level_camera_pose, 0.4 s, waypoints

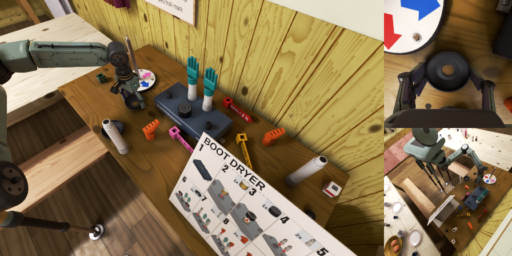R -262 629 582, 0 100 0, 84 0 -54, 90. Base. Camera 647, 1 82 57, 100 -2 0
R435657396500600500584500446090 B500500500

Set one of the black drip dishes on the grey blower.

R451631394500600500584500446086
